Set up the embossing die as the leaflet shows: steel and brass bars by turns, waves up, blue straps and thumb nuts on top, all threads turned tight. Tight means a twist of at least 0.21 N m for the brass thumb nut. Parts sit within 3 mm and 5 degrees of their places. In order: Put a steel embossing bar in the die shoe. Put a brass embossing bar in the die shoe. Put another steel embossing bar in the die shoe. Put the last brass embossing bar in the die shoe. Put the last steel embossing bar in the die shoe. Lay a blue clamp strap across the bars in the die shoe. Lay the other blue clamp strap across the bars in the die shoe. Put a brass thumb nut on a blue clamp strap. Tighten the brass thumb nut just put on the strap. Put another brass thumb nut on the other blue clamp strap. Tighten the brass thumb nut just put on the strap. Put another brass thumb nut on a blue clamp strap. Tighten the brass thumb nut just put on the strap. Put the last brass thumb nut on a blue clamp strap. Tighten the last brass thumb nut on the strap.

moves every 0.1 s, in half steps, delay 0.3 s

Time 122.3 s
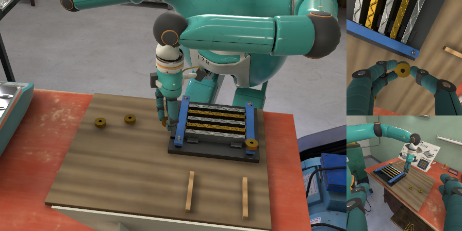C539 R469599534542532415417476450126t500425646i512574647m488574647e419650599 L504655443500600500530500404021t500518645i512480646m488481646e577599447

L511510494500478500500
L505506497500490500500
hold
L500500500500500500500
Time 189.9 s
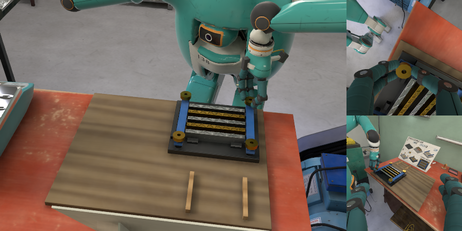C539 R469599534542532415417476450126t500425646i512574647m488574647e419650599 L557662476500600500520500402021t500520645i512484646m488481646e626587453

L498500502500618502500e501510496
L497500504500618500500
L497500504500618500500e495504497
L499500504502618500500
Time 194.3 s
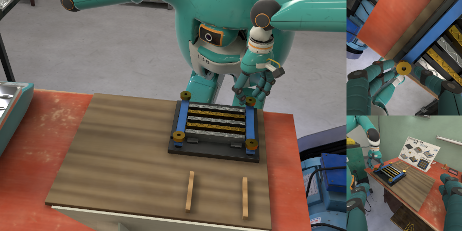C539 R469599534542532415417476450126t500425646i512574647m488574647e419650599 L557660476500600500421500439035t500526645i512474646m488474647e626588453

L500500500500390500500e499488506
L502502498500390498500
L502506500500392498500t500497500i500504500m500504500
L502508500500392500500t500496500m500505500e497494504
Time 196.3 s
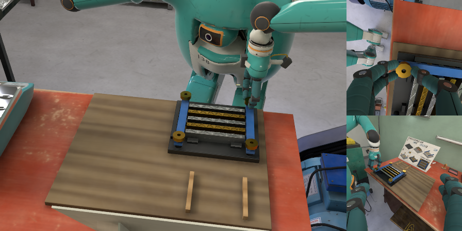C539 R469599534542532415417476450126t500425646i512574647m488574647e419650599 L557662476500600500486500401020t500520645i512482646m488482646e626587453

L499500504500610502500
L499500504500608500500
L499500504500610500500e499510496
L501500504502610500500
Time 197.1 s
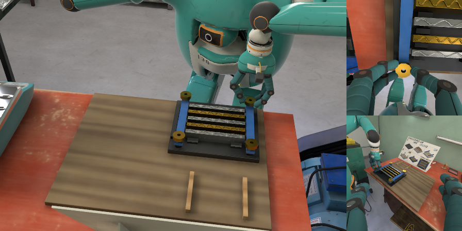C539 R469599534542532415417476450126t500425646i512574647m488574647e419650599 L556662476500600500402500522020t500519645i512482646m488482646e626590452

L504502503500610500500
L504500503500610500500
L504500501502610500500
L502502500502610500500e502508498
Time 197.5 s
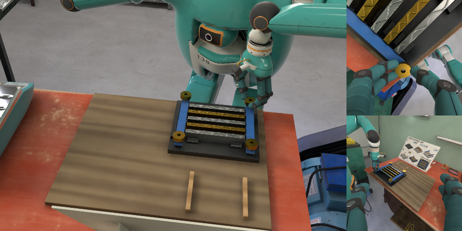C539 R469599534542532415417476450126t500425646i512574647m488574647e419650599 L556662476500600500451500587020t500519645i512482646m488482646e626592451

L502502500500610502500
L502500500500610502500
L502500500500610500500t500493497e502506498
L502502500500608500500t500492497i500507498m500509497
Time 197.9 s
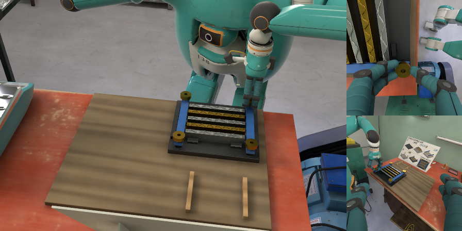C539 R469599534542532415417476450126t500425646i512574647m488574647e419650599 L557662476500600500530500595020t500519645i512482646m488482646e626594450

L500500500500610500500
L500500498502610500500i500506498m500508497e502508498
L500500498502602500500t500494498i500504499m500506498
L500498500500564500500t500498500i500501500m500502500
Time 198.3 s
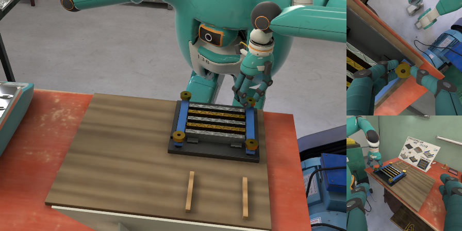C539 R469599534542532415417476450126t500425646i512574647m488574647e419650599 L557662476500600499591501542020t500519645i512482646m488482646e627596450

L500496500498516500500t500501500i500499500m500499500
L500492502500458500500t500502500i500498500m500498500
L500488502500414500500t500503500i500497500m500497500e503484505
L500492500500394500500t500504500i500496500m500496500e501482506
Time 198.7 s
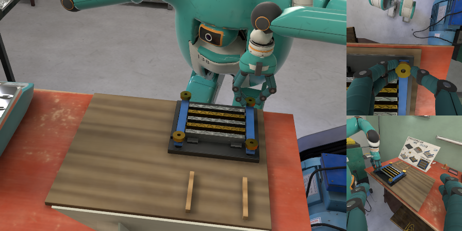C539 R469599534542532415417476450126t500425646i512574647m488574647e419650599 L557662476500600500599500485021t500520645i512481647m488481647e627598450

L500498502500390498500t500505500i500495500m500495500e497484504
L500500502500390498500
L498500502500392500500
L498500500500390500500e497490504
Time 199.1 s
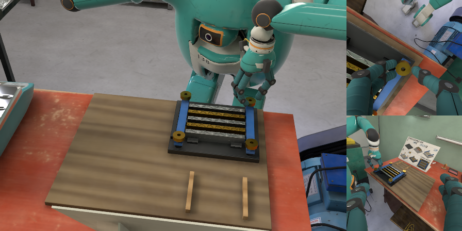C539 R469599534542532415417476450126t500425646i512574647m488574647e419650599 L557661476500600500588500547029t500523645i512478647m488477647e627595451

L500500500500390498500i500499500
L500500500500390498500
L498500500498390500500e495488503
L498500500498390500500
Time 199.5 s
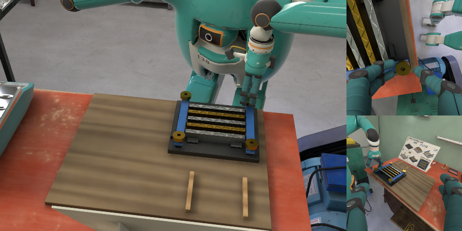C539 R469599534542532415417476450126t500425646i512574647m488574647e419650599 L557661477500600500526500597035t500526645i512475647m488474647e627593451

L498500500500390500500
L500500500500390500500e499490504
L500500498500392498500
L500500498500392498500
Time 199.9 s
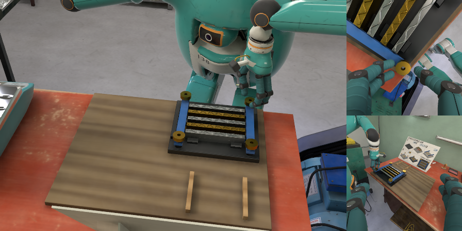C539 R469599534542532415417476450126t500425646i512574647m488574647e419650599 L557661477500600500446500584035t500526645i512474647m488474647e626591451

L498500500500390500500e497486505
L500500500500390500500
L500498498500390500500
L500500498500390498500e499488504
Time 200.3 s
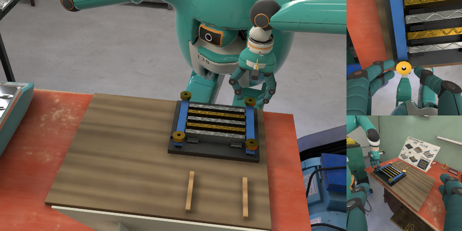C539 R469599534542532415417476450126t500425646i512574647m488574647e419650599 L556661476500600500402500517035t500526645i512474647m488474647e626590452

L500500498500392498500
L500500500498392498500
L502500500498390498500
L502500500500390500500e501488506
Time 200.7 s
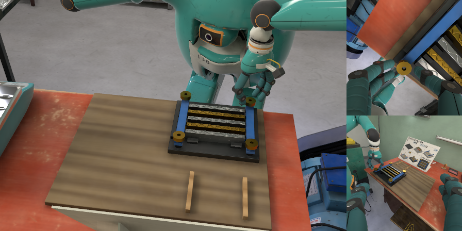C539 R469599534542532415417476450126t500425646i512574647m488574647e419650599 L557661476500600500421500439035t500526645i512474647m488474647e626587453

L502500498500390500500
L502504500500390500500
L500506500500390500500t500496500i500504500m500505500e497492504
L500508500500390498500t500495500i500505500m500506500
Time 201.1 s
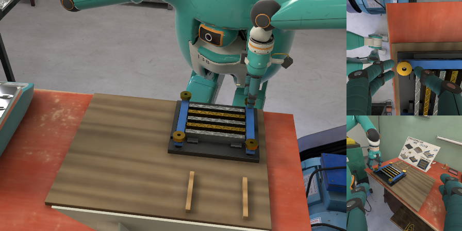C539 R469599534542532415417476450126t500425646i512574647m488574647e419650599 L557661476500600500491500400035t500526645i512474647m488474647e626585454

L500506500500398498500i500505500
L502504500500436500500t500495500i500505500m500505500
L502502500500476500500t500499500i500501500m500502500
L500500502500496500500t500496499i500503499m500504499
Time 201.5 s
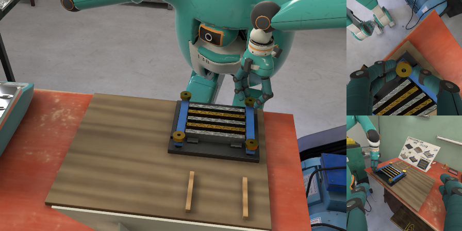C539 R469599534542532415417476450126t500425646i512574647m488574647e419650599 L557662476500600500567500426028t500523645i512478647m488478647e626583454

Lt500492497i500505498m500507497
L500500500500510500500t500487495i500509497m500510496e500494502
L500500500500548500500t500479491i500514495m500515494e498496502
L498500500500590502500t500476489i500517494m500518493
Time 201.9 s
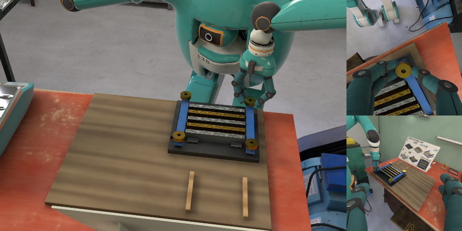C539 R469599534542532415417476450126t500425646i512574647m488574647e419650599 L557662476500600500580500440024t500521645i512481646m488481647e626583454

L498500500500610502500t500475488i500518493m500519492
L498500500500614500500m500519493e497508495
L498500502500614500500
L498498502500614500500
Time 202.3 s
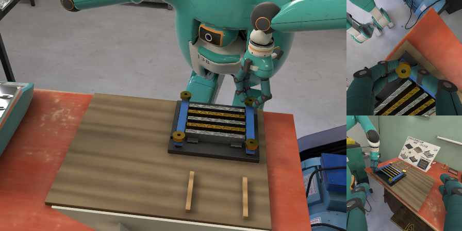C539 R469599534542532415417476450126t500425646i512574647m488574647e419650599 L557662476500600500545500411020t500520645i512483646m488483646e626583454

L500500502502614502500e502508498
L500500502502614502500
L500498502500614502500
L500500502500614500500e497508495
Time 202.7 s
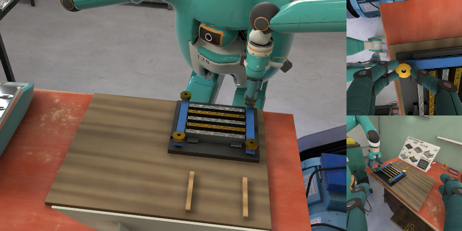C539 R469599534542532415417476450126t500425646i512574647m488574647e419650599 L557662476500600500462500408019t500519644i512483646m488484646e625586453

L499500504500616500500
L499500504500614502500
L501500504500614502500e502508498
L502500502500614502500
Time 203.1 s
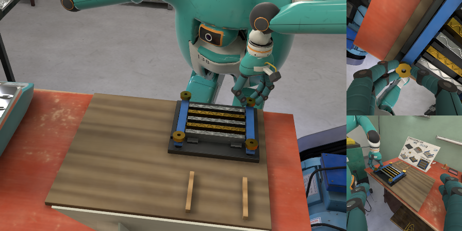C539 R469599534542532415417476450126t500425646i512574647m488574647e419650599 L556663476500600500405500469019t500519644i512483646m488484646e626588452

L502500502500614500500
L502500502502614500500e502506498
L502500502502614500500
L502500502500614502500
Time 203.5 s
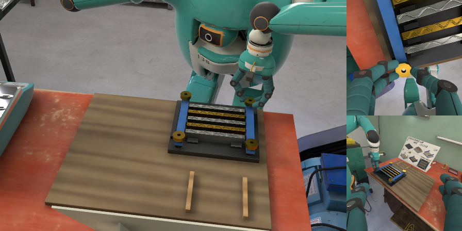C539 R469599534542532415417476450126t500425646i512574647m488574647e419650599 L557663476500600500414500552019t500519644i512482646m488484646e626590452

L502500502500614502500e504508499
L502500502502614500500
L502500502502614500500
L502500500500610500500i500519492e502506498
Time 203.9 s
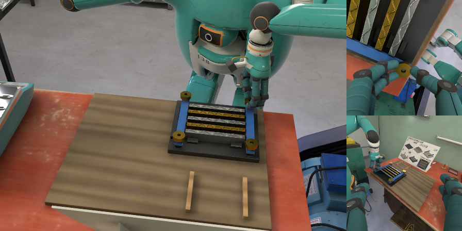C539 R469599534542532415417476450126t500425646i512574647m488574647e419650599 L557663476500600499484501599019t500519644i512482646m488484646e626592451

L502500500500592500500
L502500502502572500500
L500500502502562500500
L500498502500556500500
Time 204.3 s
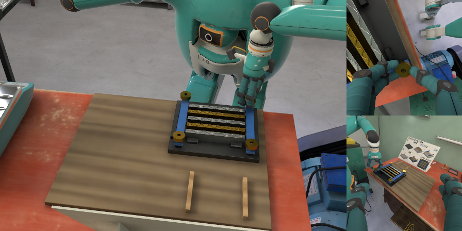C539 R469599534542532415417476450126t500425646i512574647m488574647e419650599 L557663476500600499561501579018t500518644i512482646m488484646e626594451

L500500502500536500500
hold
hold
L500500500500500500500t500478490i500521492m500516493
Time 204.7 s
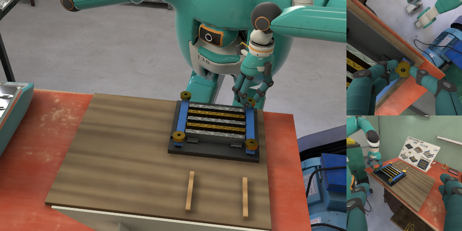C539 R469599534542532415417476450126t500425646i512574647m488574647e419650599 L557663476500600499589500546018t500518644i512481646m488485646e627596450

hold
hold
hold
Lt500481492i500518493m500513495
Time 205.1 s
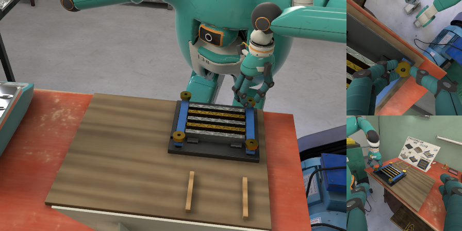C539 R469599534542532415417476450126t500425646i512574647m488574647e419650599 L557663476500600499589500545018t500518644i512481646m488485646e627596450

Lt500492497i500508498m500506498
Lt500501500i500499500m500499500
Lt500502500i500498500m500498500
Lt500502500i500498500m500498500
hold
L500500502
L500486502500502500500
L499470504
